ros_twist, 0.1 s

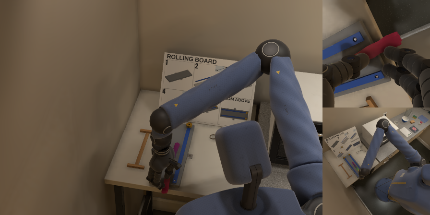R 580 161 40, 13 -4 -99, -65 75 -12, 21, tips 0 -23 176, 15 21 178, -15 21 178. Base. Camera -790 327 1527, 77 -9 -63, -12 -99 0

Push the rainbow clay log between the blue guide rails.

twist: {linear: {x: 0.009, y: -0.011, z: 0.017}, angular: {x: 0.24, y: 0.70, z: -0.01}}
gripper: {position: 0.021}
thumb: {thumb_x: 0.000, thumb_y: 0.000, thumb_z: 0.000}
index: {index_x: 0.000, index_y: 0.000, index_z: 0.000}
middle: {middle_x: 0.000, middle_y: 0.000, middle_z: 0.000}
cmd_vel: {linear: {x: 0.000, y: 0.000}, angular: {z: 0.00}}
